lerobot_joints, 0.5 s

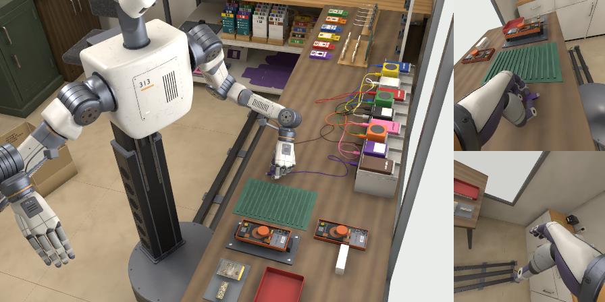R joints -14 59 56 126 75 -102 9, 360 -479 371, 0 0 -100, 100 0 0, 96, tips 15 -12 123, 21 106 124, 4 106 125, -13 107 122, -28 104 102. L joints -26 25 18 107 70 -75 -46, 303 304 -3, -21 -27 -94, -79 61 0, 2, tips 18 -34 106, 18 -58 108, 6 -44 64, -10 -42 57, -22 -41 52. Torso joints 789. Base. Camera 1174 -596 1237, -59 47 -66, 67 74 -6
{"right_j1.pos": -13.8, "right_j2.pos": 58.7, "right_j3.pos": 56.3, "right_j4.pos": 126.0, "right_j5.pos": 74.9, "right_j6.pos": -102.0, "right_j7.pos": 9.0, "right_grip.pos": 100, "right_thumb_x.pos": 15.0, "right_thumb_y.pos": -12.0, "right_thumb_z.pos": 123.1, "right_index_x.pos": 21.1, "right_index_y.pos": 105.6, "right_index_z.pos": 124.2, "right_middle_x.pos": 4.0, "right_middle_y.pos": 106.3, "right_middle_z.pos": 125.3, "right_ring_x.pos": -12.5, "right_ring_y.pos": 106.7, "right_ring_z.pos": 121.6, "right_little_x.pos": -28.1, "right_little_y.pos": 104.4, "right_little_z.pos": 102.2, "left_j1.pos": -25.7, "left_j2.pos": 25.0, "left_j3.pos": 18.3, "left_j4.pos": 107.0, "left_j5.pos": 70.0, "left_j6.pos": -75.4, "left_j7.pos": -45.6, "left_grip.pos": 2, "left_thumb_x.pos": 17.5, "left_thumb_y.pos": -34.2, "left_thumb_z.pos": 105.6, "left_index_x.pos": 18.4, "left_index_y.pos": -58.2, "left_index_z.pos": 107.8, "left_middle_x.pos": 6.2, "left_middle_y.pos": -44.1, "left_middle_z.pos": 63.8, "left_ring_x.pos": -10.1, "left_ring_y.pos": -41.8, "left_ring_z.pos": 56.6, "left_little_x.pos": -21.5, "left_little_y.pos": -41.0, "left_little_z.pos": 51.9, "t1.pos": 788.9, "forward.pos": 0.0, "left.pos": 0.0, "turn_left.pos": 0.0}

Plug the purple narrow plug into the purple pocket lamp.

{"right_j1.pos": -13.8, "right_j2.pos": 58.7, "right_j3.pos": 56.3, "right_j4.pos": 126.0, "right_j5.pos": 74.9, "right_j6.pos": -102.0, "right_j7.pos": 9.0, "right_grip.pos": 100, "right_thumb_x.pos": 14.9, "right_thumb_y.pos": -12.0, "right_thumb_z.pos": 123.1, "right_index_x.pos": 21.1, "right_index_y.pos": 105.6, "right_index_z.pos": 124.3, "right_middle_x.pos": 3.9, "right_middle_y.pos": 106.3, "right_middle_z.pos": 125.3, "right_ring_x.pos": -12.6, "right_ring_y.pos": 106.7, "right_ring_z.pos": 121.6, "right_little_x.pos": -28.1, "right_little_y.pos": 104.3, "right_little_z.pos": 102.2, "left_j1.pos": -28.5, "left_j2.pos": 24.8, "left_j3.pos": 23.2, "left_j4.pos": 115.5, "left_j5.pos": 69.3, "left_j6.pos": -76.1, "left_j7.pos": -35.5, "left_grip.pos": 0, "left_thumb_x.pos": 17.5, "left_thumb_y.pos": -35.2, "left_thumb_z.pos": 104.6, "left_index_x.pos": 18.4, "left_index_y.pos": -54.2, "left_index_z.pos": 105.8, "left_middle_x.pos": 6.2, "left_middle_y.pos": -45.0, "left_middle_z.pos": 64.8, "left_ring_x.pos": -10.2, "left_ring_y.pos": -43.0, "left_ring_z.pos": 57.1, "left_little_x.pos": -21.7, "left_little_y.pos": -41.3, "left_little_z.pos": 52.5, "t1.pos": 789.1, "forward.pos": 0.0, "left.pos": -0.1, "turn_left.pos": 0.0}
